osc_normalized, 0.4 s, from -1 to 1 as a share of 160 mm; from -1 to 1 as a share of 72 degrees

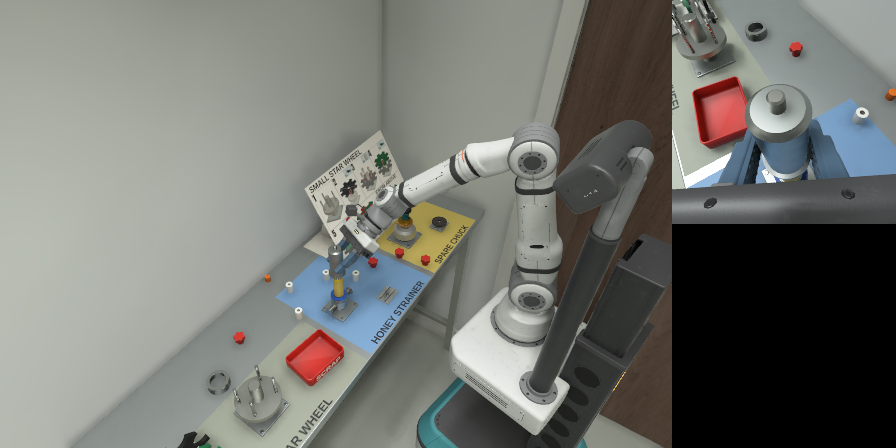R 455 341 1038, 21 76 -62, 96 -26 0, 39. Base. Camera -219 884 1912, 59 -49 -65, -67 -74 -6

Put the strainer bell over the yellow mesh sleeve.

[-0.001, 0.002, -0.192, 0.000, 0.000, 0.000, 0.48, 0.000, 0.000, 0.000]
